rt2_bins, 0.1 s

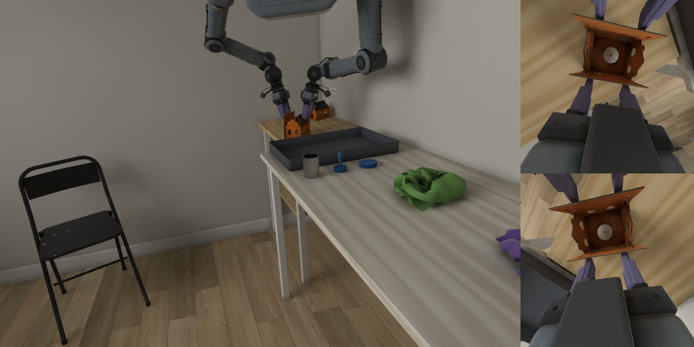R 361 -14 111, 10 24 -97, 93 -36 0, 50. L 405 92 112, -9 -24 -97, -93 36 0, 50. Base. Camera -1348 -54 442, 93 17 -34, 14 -98 -10

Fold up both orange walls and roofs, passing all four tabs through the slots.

0 129 131 127 133 126 128 118 127 125 127 124 129 128 118 128 128 128
